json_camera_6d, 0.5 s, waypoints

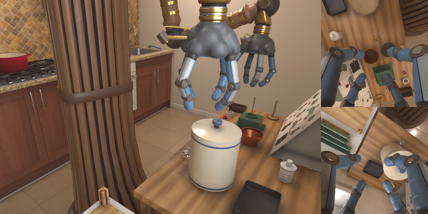R 111 -23 556, -1 92 39, 77 -24 59, 80, tips 0 -56 179, 45 0 179, 0 45 179, -45 0 179. L 361 -106 890, -13 96 25, -99 -15 7, 80, tips 0 54 179, 45 0 179, 0 -45 179, -45 0 179. Base. Camera 545, 1 -92 -39
{"right": {"position": [0.111, -0.023, 0.556], "rotation": [-0.637, -0.312, 0.705, 0.771, -0.241, 0.590], "gripper": 0.080, "thumb": [0.000, -0.056, 0.179], "index": [0.045, 0.000, 0.179], "middle": [0.000, 0.045, 0.179], "ring": [-0.045, 0.000, 0.179]}, "left": {"position": [0.361, -0.106, 0.890], "rotation": [-0.101, 0.241, -0.965, -0.987, -0.150, 0.066], "gripper": 0.080, "thumb": [0.000, 0.054, 0.179], "index": [0.045, 0.000, 0.179], "middle": [0.000, -0.045, 0.179], "ring": [-0.045, 0.000, 0.179]}, "base": [0.000, 0.000, 0.000]}

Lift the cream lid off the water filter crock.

{"right": {"position": [0.153, -0.052, 0.624], "rotation": [-0.637, -0.313, 0.705, 0.771, -0.243, 0.589], "gripper": 0.048, "thumb": [0.000, -0.038, 0.177], "index": [0.025, 0.000, 0.175], "middle": [0.000, 0.025, 0.175], "ring": [-0.025, 0.000, 0.175]}, "left": {"position": [0.356, -0.119, 0.916], "rotation": [-0.402, 0.186, -0.897, -0.908, -0.210, 0.363], "gripper": 0.065, "thumb": [0.000, 0.042, 0.179], "index": [0.042, 0.000, 0.179], "middle": [0.000, -0.042, 0.179], "ring": [-0.042, 0.000, 0.179]}, "base": [0.000, 0.000, 0.000]}
